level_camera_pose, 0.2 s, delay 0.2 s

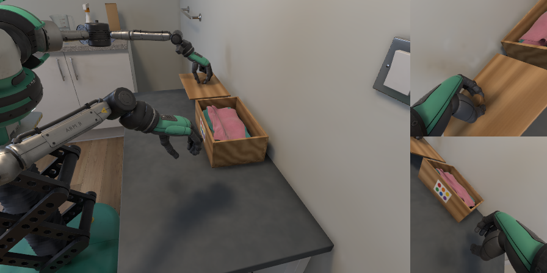R -53 394 508, 20 98 4, 86 -20 46, 28, tips 15 26 125, 21 68 125, 4 68 125, -12 69 122, -28 70 110. L -8 425 1092, 4 100 2, -100 4 1, 15, tips 15 -32 123, 24 -62 125, 6 -63 125, -10 -43 56, -22 -41 51. Base. Camera 1312, 1 56 83, 100 -2 0
R487599377520598504586480546028t500500500i500500500m500500500r500500500l500500500 L498606523504600502400504501015t500500500i500500500m500500500r500500500l500500500 B500500500

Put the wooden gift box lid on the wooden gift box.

R487598377520598504586480546027 L498592522504600502400504501000t501487495i499506498m500507497l501501501
